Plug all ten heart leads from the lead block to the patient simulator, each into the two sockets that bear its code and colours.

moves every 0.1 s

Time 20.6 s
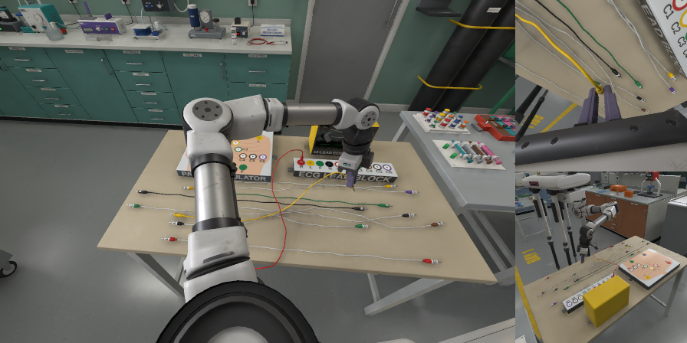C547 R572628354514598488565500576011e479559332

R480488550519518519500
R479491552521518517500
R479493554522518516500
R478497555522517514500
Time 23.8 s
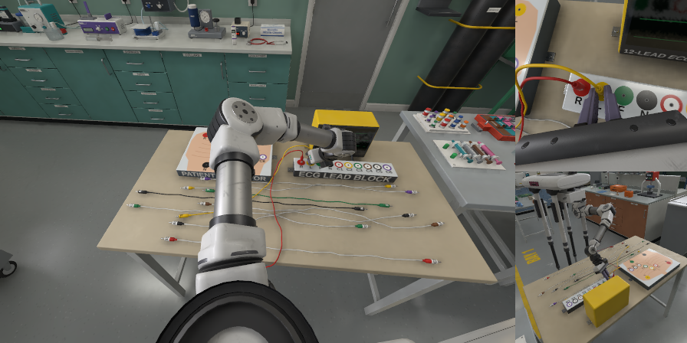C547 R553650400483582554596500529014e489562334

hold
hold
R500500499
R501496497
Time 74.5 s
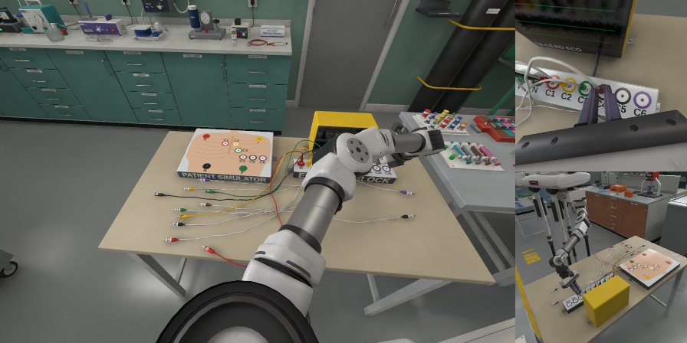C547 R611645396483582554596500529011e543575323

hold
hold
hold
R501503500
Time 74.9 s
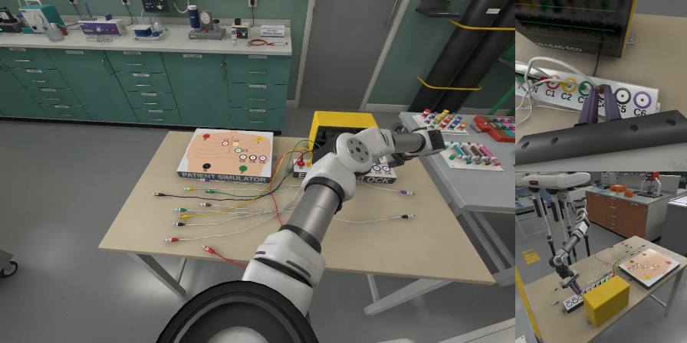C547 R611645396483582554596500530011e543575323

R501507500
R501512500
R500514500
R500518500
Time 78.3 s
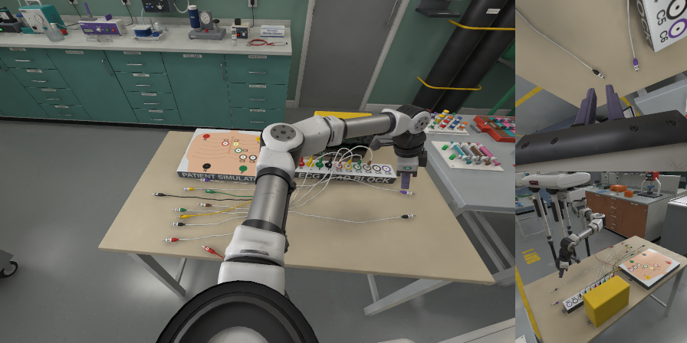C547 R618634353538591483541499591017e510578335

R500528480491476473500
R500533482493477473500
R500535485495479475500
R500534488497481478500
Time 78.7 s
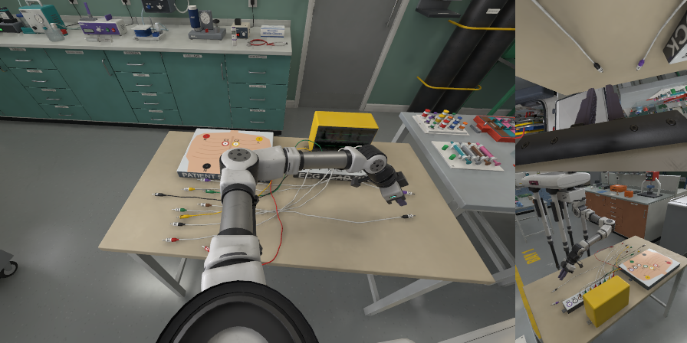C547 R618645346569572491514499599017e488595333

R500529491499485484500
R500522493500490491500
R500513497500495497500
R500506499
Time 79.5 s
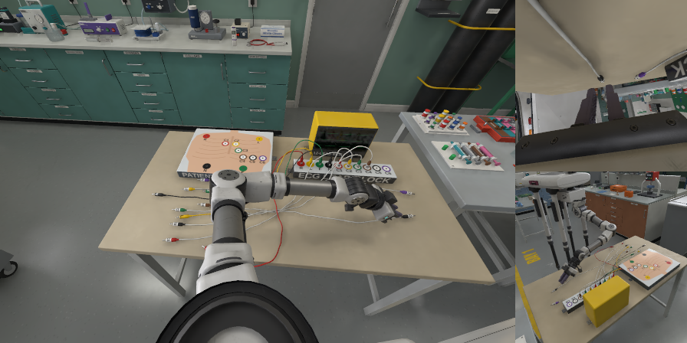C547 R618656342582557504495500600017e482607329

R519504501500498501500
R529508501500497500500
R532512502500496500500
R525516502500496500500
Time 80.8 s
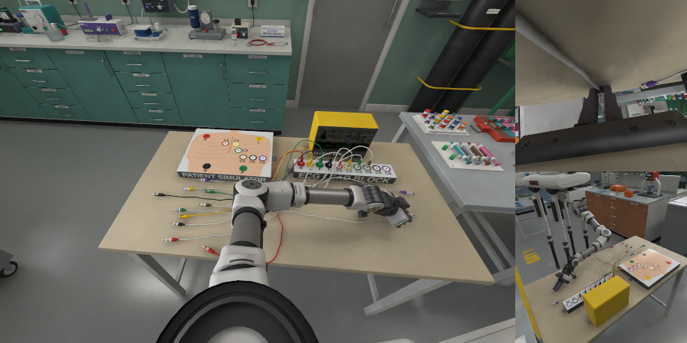C547 R632664344581557509489500599011e496615328

R499481499499502504500
R495465497500508511500
R490455494500516518500
R486450493501523523500
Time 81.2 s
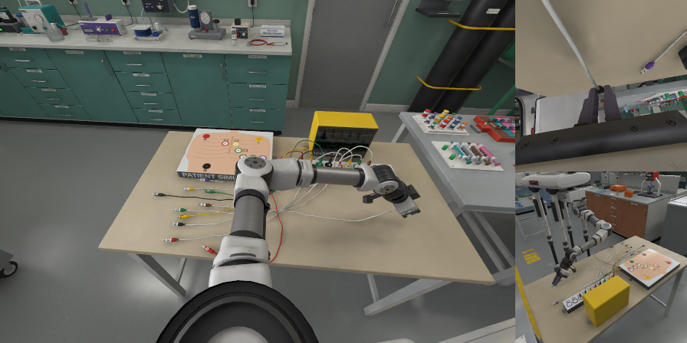C547 R629650343571571499503499600011e498599333

R484451494502527526500
R484455499505529527500
R484459507508529526500
R484467517510529526500
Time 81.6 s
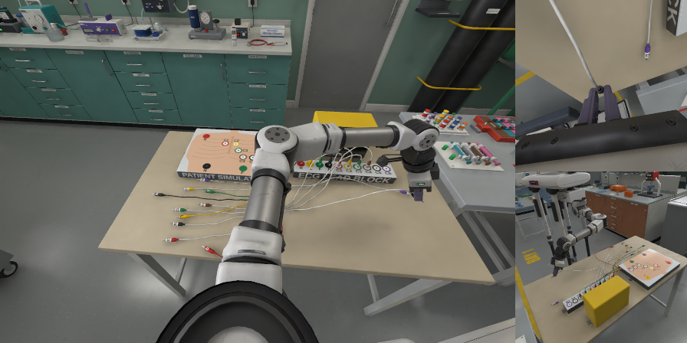C547 R623633344537591485540499592011e510578335

R485474525513529525500
R488482533516529524500
R491488539518528522500
R494493545520528520500
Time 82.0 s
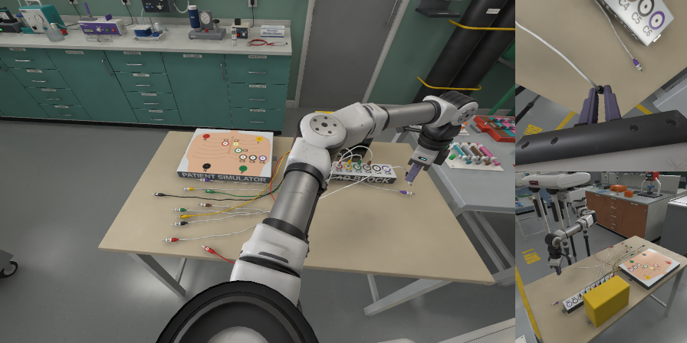C547 R618625358502600498572500569011e530567329

R496497549522528518500
R498500554524529515500
R500504557525529513500
R502515558526528510500
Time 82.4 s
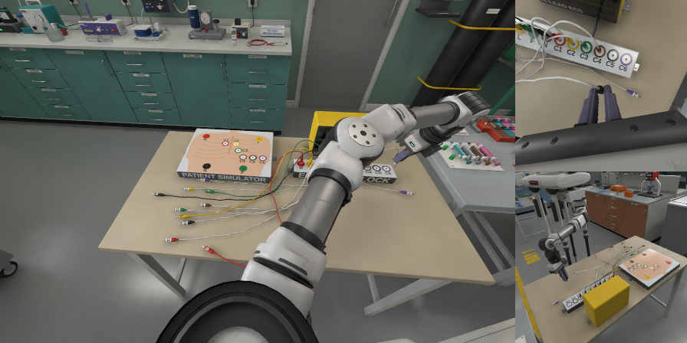C547 R618625379488594531593500536011e543565322

R504528554525526507500
R505539542521523504500
R505542528515518502500
R504536515508511500500
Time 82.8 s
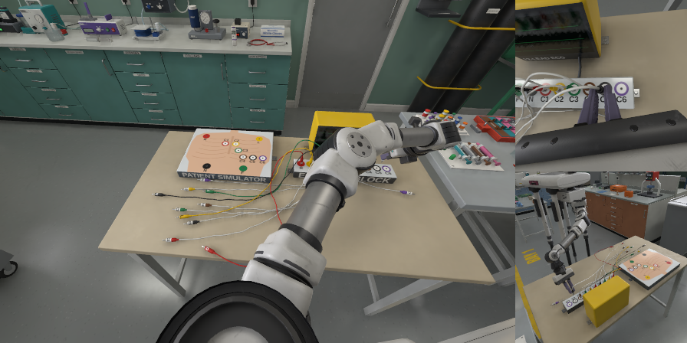C547 R620637393494584555600500510011e543571323

R501527508
R500514504
hold
hold
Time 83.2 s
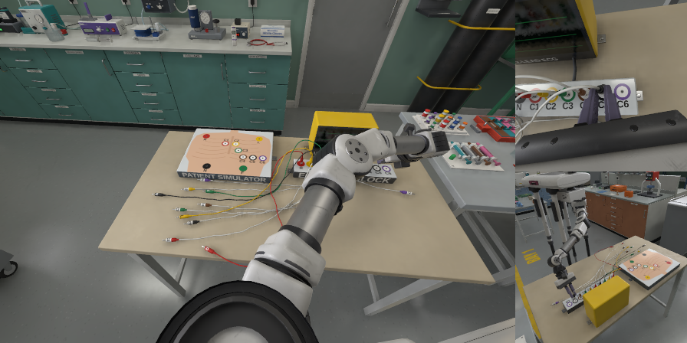C547 R620644395497582557600500506011e543575323

hold
hold
R500501500
R500504500
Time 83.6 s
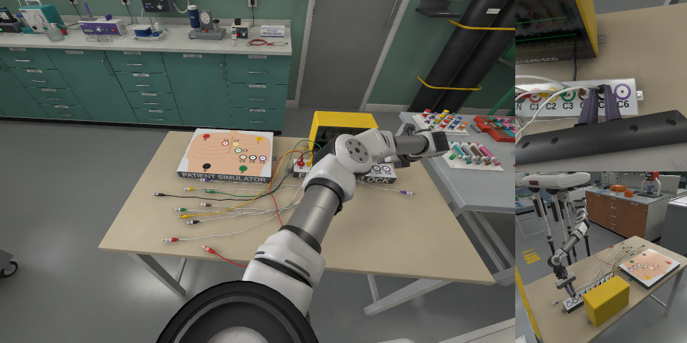C547 R620645395497582557600500506011e543575323

R500508500
R499512500
R500515499
R500518499
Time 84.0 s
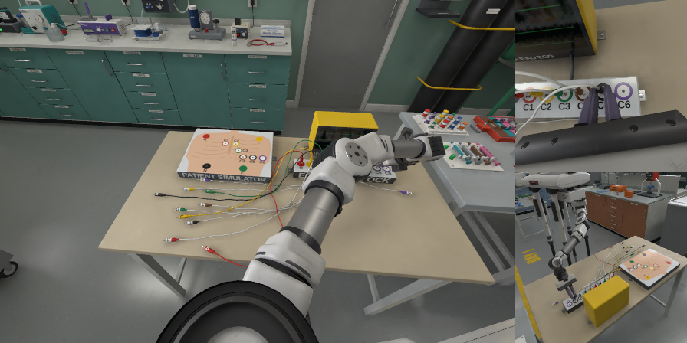C547 R620649395497582557600500506011e543578323

R500521500
R500520500
hold
R499507500
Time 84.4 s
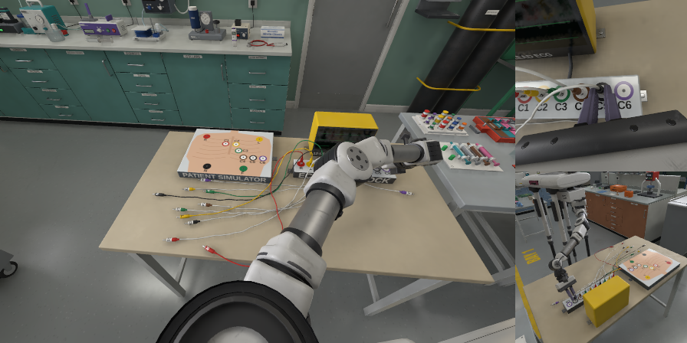C547 R621651396497581559600500506011e544580323

R499500500
R499498500
hold
hold
R500499500
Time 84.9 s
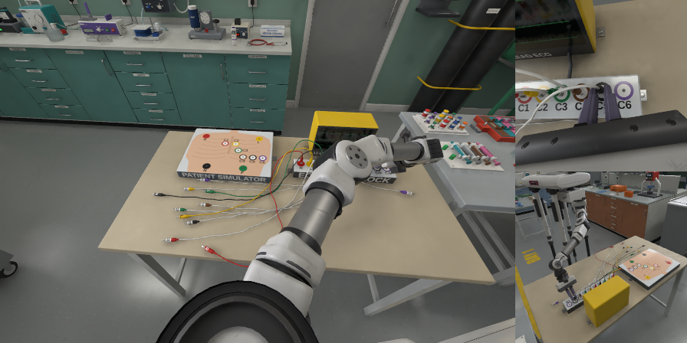C547 R620651395497582557600500505011e543579323

hold
hold
hold
R500500500
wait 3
R500500500500500500510
R500500500500500500506
hold
hold
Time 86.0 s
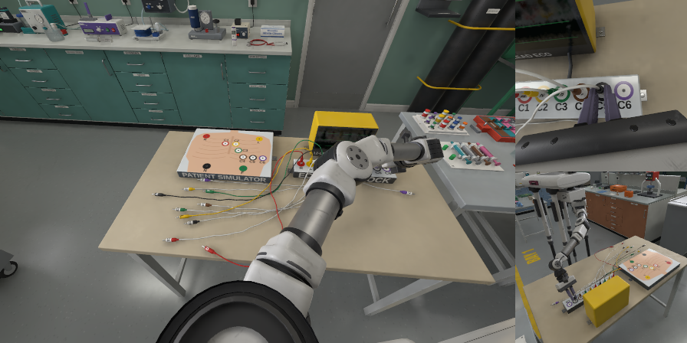C547 R620651395497582557600500506014e544579322

hold
hold
R500498499
R500491494
R499482487499499500500
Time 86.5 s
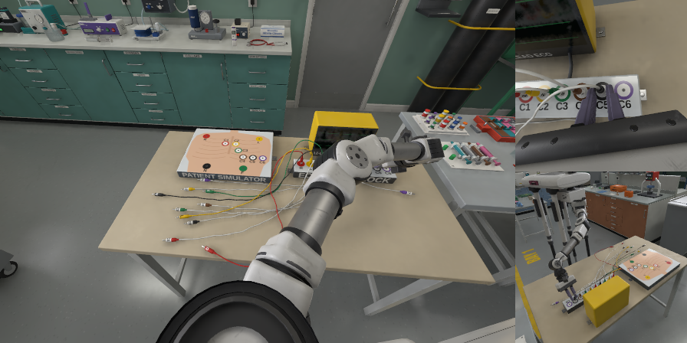C547 R620650394497582557600500506017e543578323

R497471476495496500500
R494464467489490499500
R491464461481484497500
R490470459475479495500
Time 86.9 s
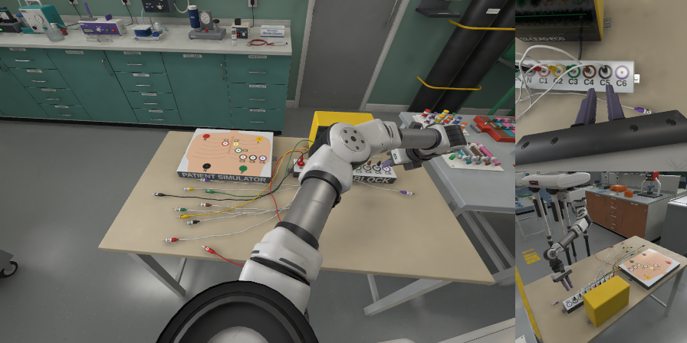C547 R618637382493589545598499518017e539569324

R492478462472477493500
R498486465472476491500
R503499473473475488500
R506511481475475486500
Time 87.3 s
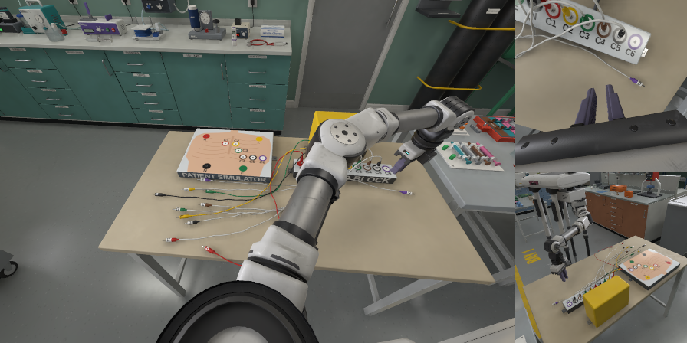C547 R617631369497600507587499549017e537569326

R509520490476475484500
R512522496478475482500
R514522503480475480500
R517523507482475478500
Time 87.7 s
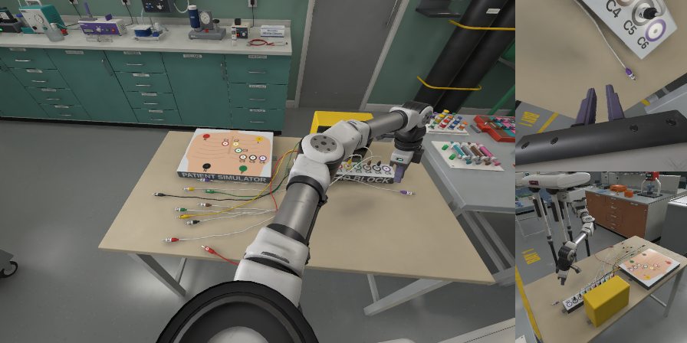C547 R621640366523595480565500576017e532580329

R520525512484475477500
R521526513487476477500
R519526512490478478500
R515524509493481482500
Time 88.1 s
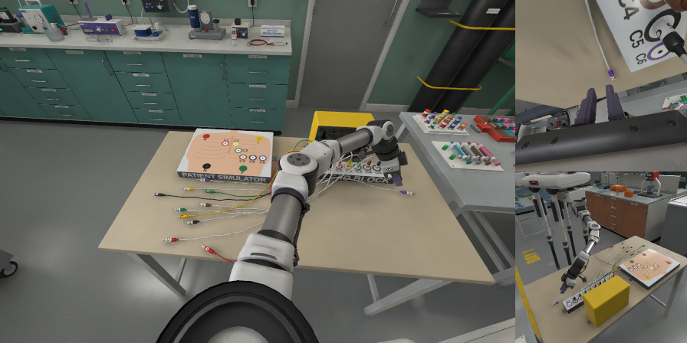C547 R629650370558578477536500593017e523595330

R510520504497486489500
R506515500499491495500
R502508499500495499500
hold
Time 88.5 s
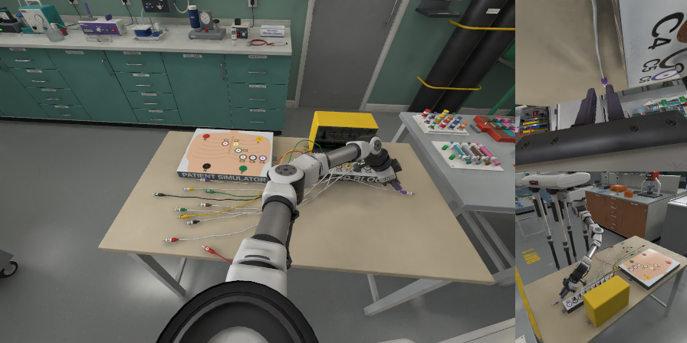C547 R632657371569571484522500598017e518603330

hold
R502501499
R509502498500501500500
R518505498500502500500
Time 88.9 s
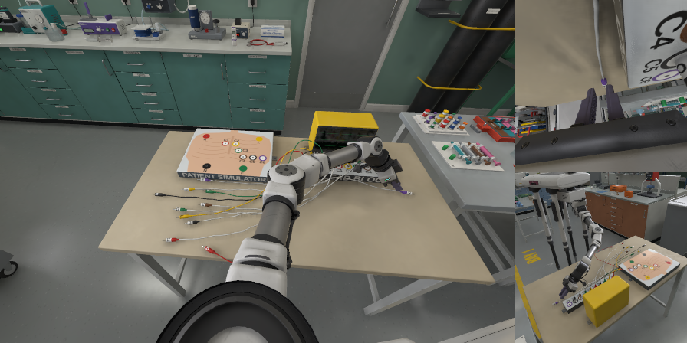C547 R633657371569571484522500598017e519602329

R525510497500504500500
R528514496500504500500
R521516497
R512516498
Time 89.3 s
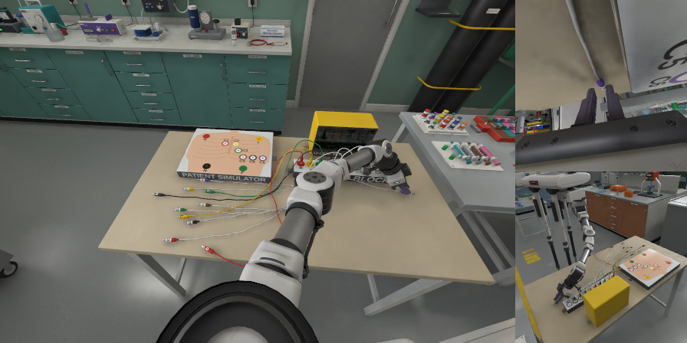C547 R643662370568571481527500596017e536603323

R504512500
R502507500500500499483
R501505500
hold
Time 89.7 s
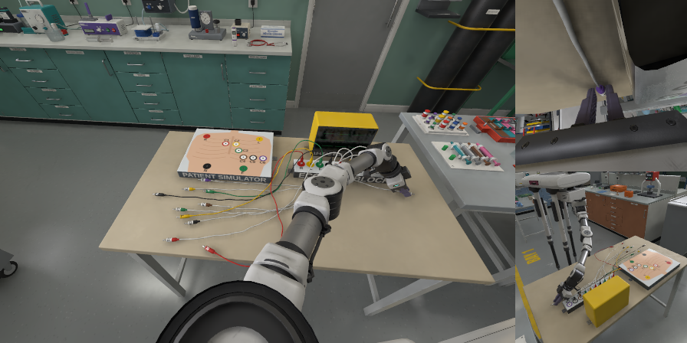C547 R644664370569570481527500596017e539604322

hold
hold
hold
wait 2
R500497498500500502500
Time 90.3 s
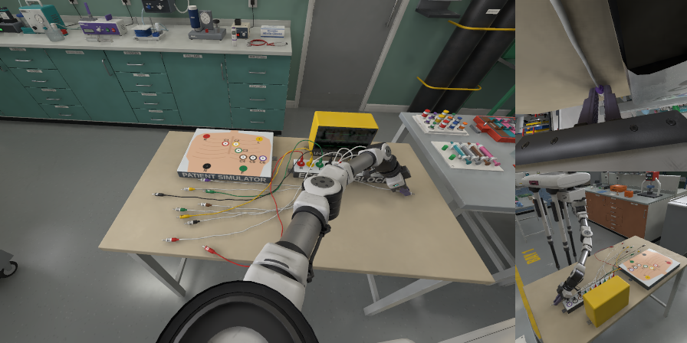C547 R644664370569570481526500596011e539604321

R498487497501501505500
R493472495504507511500
R486461491506514517500
R483458487509519521500
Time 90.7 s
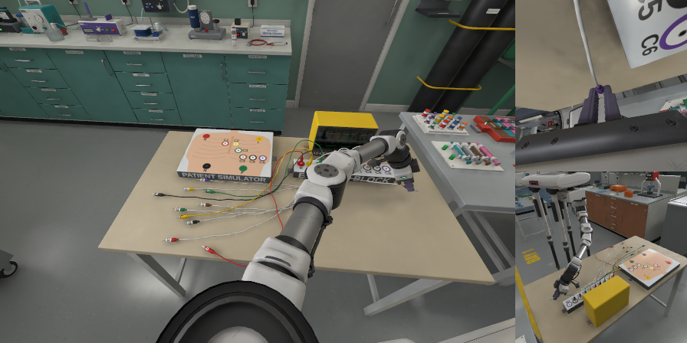C547 R640653368554582479538500593011e539596324

R481461485511522524500
R481463487514524524500
R482464489516524523500
R484467494518524522500
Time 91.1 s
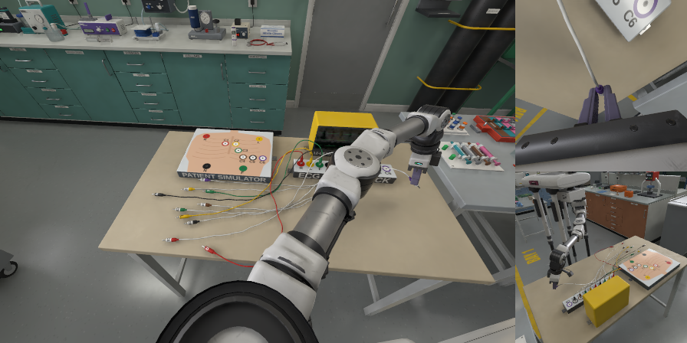C547 R633638363519597485565499576011e548580320

R486469499520524521500
R489470507521525519500
R490472514523525517500
R491479524524524514500
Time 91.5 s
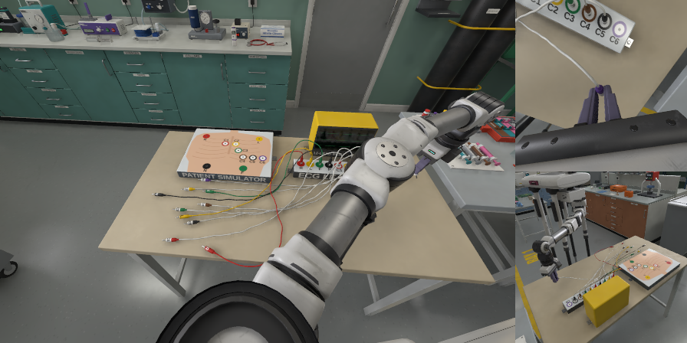C547 R629626367493599514587500550011e555570314

R491487532525524512500
R493499539525524509500
R496509543526524507500
R501523542526523505500
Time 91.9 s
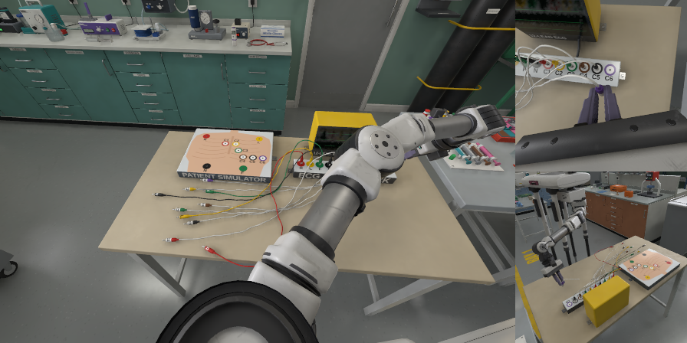C547 R626626383491586550598500518011e550566317

R505532537525523503500
R508539528519520500500
R508539520513515499500
R506532513506509499500
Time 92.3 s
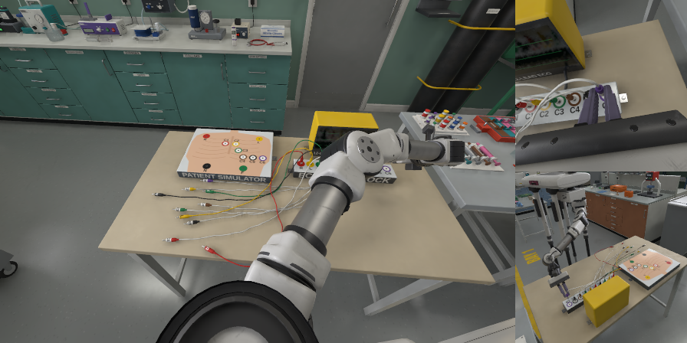C547 R629640393504572569600501493011e546572321

R503523506
R500511502
hold
hold
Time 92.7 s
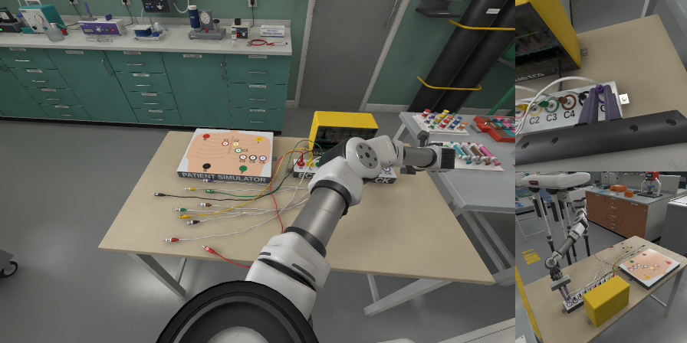C547 R629645394506572569600500491011e546575321

R500500500
hold
R500502500
R501505500
R501510500
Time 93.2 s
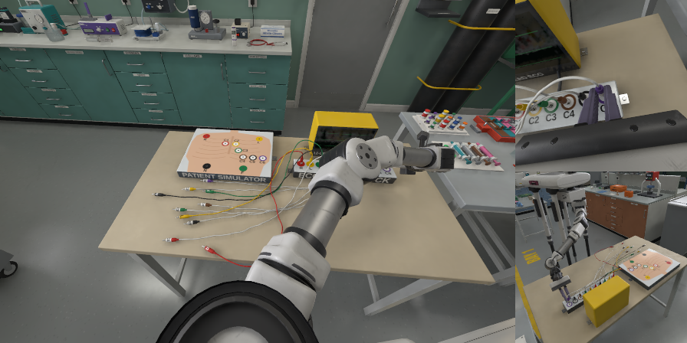C547 R629645394506572569600500491011e546576321

R501513500
R500517500
R500520500
R500520500
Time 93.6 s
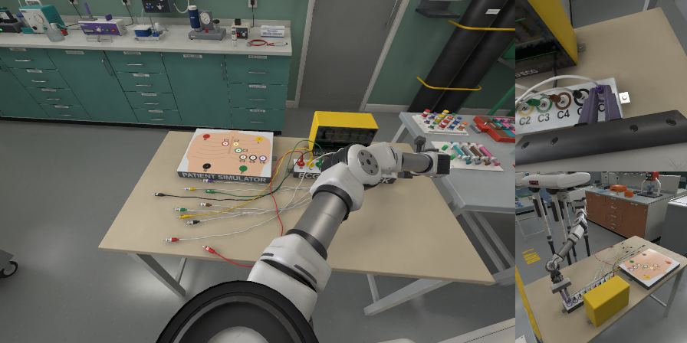C547 R630651394506571570600500491011e548580320

R500517500500500500500
R499511500
R499503500
R499499500
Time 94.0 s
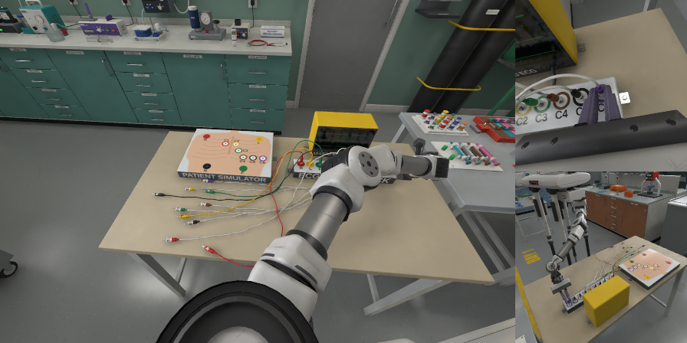C547 R630651394506570571600500491011e548580320

R500498500
hold
hold
R499498500500500500510
R499498500500500500506
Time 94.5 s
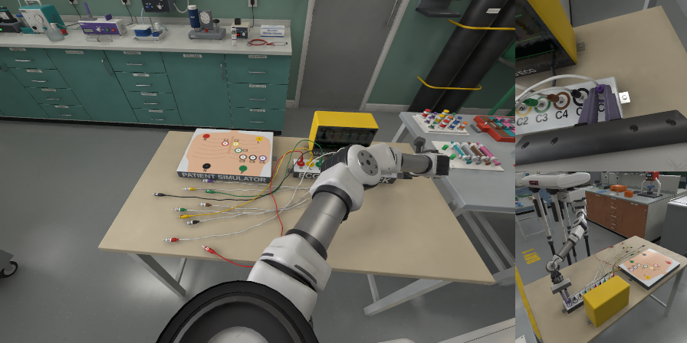C547 R630651394506571570600500491011e547579320

hold
hold
hold
hold
hold
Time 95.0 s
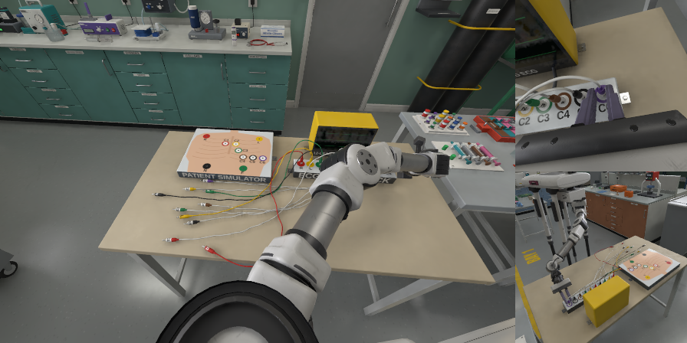C547 R630650394506571570600500491017e547579320

hold
R500498496
R500491490
R499478480
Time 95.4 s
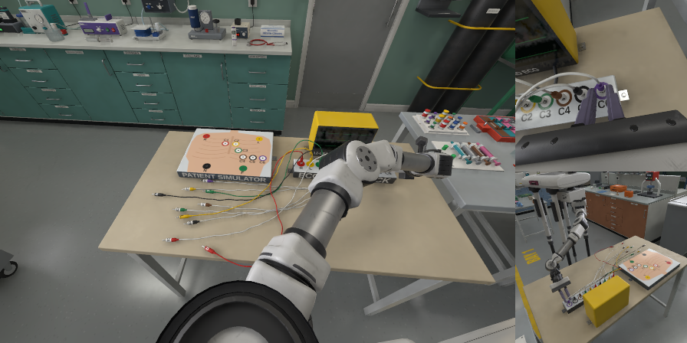C547 R629648392506571570600500491017e546577321

R497466469
R491456463
R482450464
R473451472500500500500
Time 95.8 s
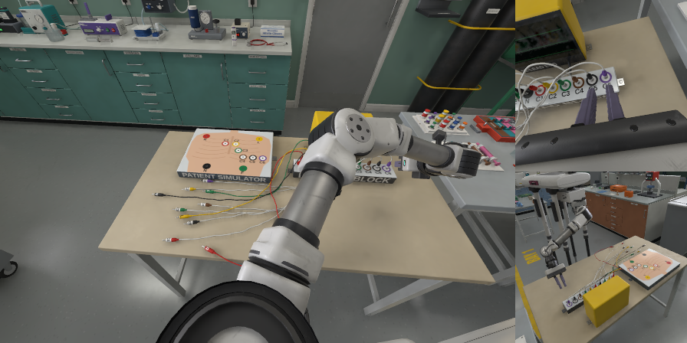C547 R625631378506571570600500491017e538562324

R468458483
R469469493e466476507
R477479498e473490507
R486489499
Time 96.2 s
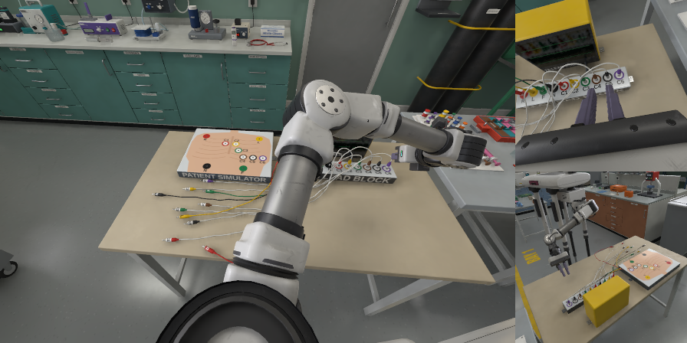C547 R614619375506571570600499491017e525550326

R494495500
hold
hold
hold
R500491500
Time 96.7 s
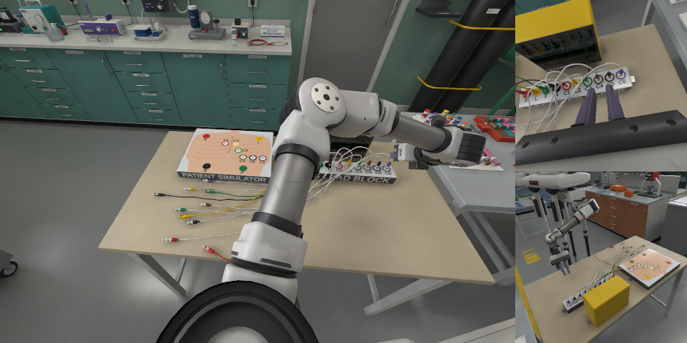C547 R613619375506572570600500492017e523550327

R500480500e495496500
R500469500e493497501
R499467500e492501503
R500468500e493503503
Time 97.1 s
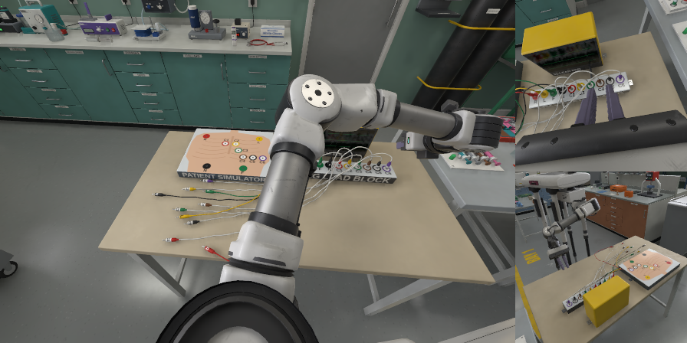C547 R613607375506572570600500492017e521549327

R499474501
R500485500
R500494500
hold
hold
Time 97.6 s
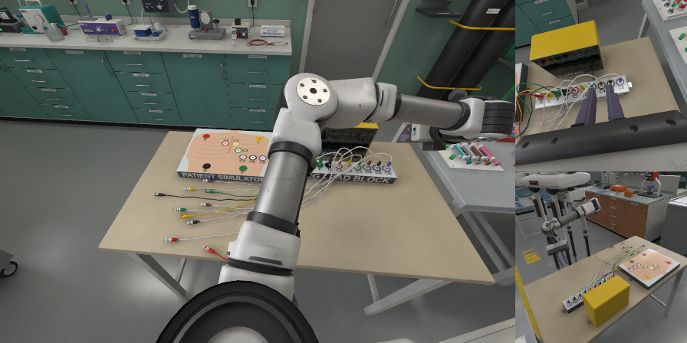C547 R613601375506572570600500492017e520548327

hold
R500501499
R500504498498500499500
R500508497496499498500
R500513495493498496500e497503502
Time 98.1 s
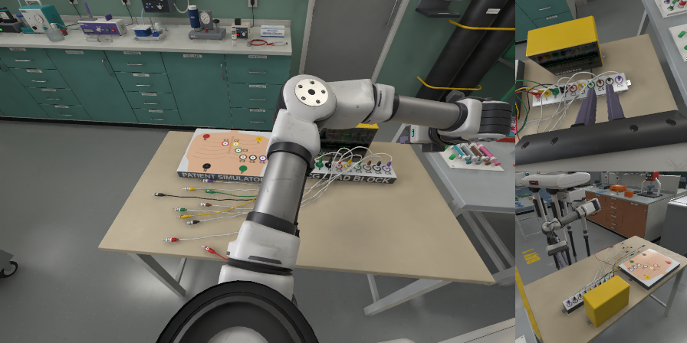C547 R613603374507574567600498493017e520549328

R500517492490498495500e496503502
R500520488488497494500e494505503
R500523485486496493500e493507504
R501525482483495491500e492508505
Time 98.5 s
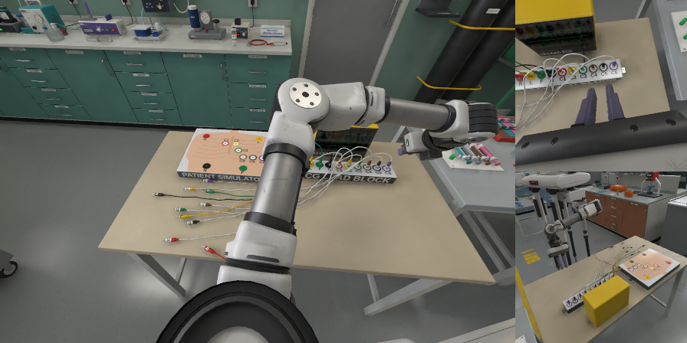C547 R613610370510582556599489497017e518551329

R502526479481494490500e491509505
R503526476478493489500e490512506
R504525472476491488500e489513506
R505522470474489487500e487513506
